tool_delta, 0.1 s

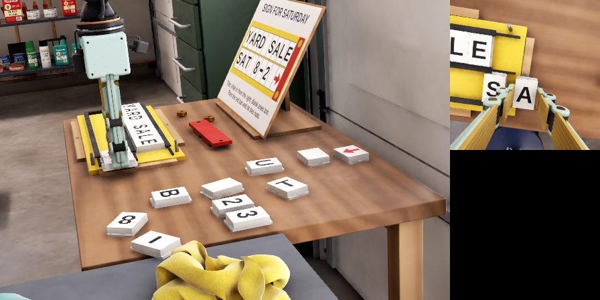R -251 408 1327, 0 100 0, 26 0 -97, 43. Camera 456, -3 30 95, 100 9 0

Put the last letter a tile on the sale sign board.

R501492504500500501490
